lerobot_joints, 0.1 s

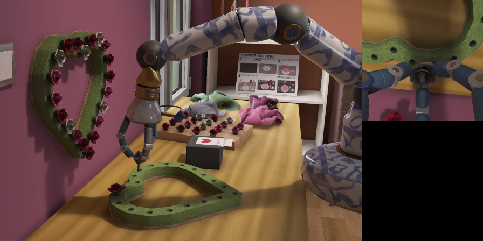R joints -36 52 -28 63 23 62 -57, 643 229 143, 14 1 -99, 38 92 7, 31, tips 0 -24 146, 21 11 146, -20 11 146. Torso joints 532. Base. Camera 305 1253 529, 21 -94 -27, -97 -22 1
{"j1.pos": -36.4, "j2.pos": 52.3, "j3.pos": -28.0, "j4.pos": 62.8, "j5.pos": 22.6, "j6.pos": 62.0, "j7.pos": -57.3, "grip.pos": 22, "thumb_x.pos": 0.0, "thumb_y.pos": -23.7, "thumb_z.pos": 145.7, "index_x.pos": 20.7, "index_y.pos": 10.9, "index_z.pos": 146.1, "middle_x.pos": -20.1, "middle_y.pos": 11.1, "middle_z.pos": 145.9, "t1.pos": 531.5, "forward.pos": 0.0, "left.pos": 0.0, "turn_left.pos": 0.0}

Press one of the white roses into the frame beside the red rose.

{"j1.pos": -36.0, "j2.pos": 60.0, "j3.pos": -25.8, "j4.pos": 48.1, "j5.pos": 21.9, "j6.pos": 67.3, "j7.pos": -55.6, "grip.pos": 11, "thumb_x.pos": 0.0, "thumb_y.pos": -20.5, "thumb_z.pos": 144.5, "index_x.pos": 15.7, "index_y.pos": 8.9, "index_z.pos": 144.1, "middle_x.pos": -15.8, "middle_y.pos": 8.5, "middle_z.pos": 144.4, "t1.pos": 531.5, "forward.pos": 0.0, "left.pos": 0.1, "turn_left.pos": 0.0}
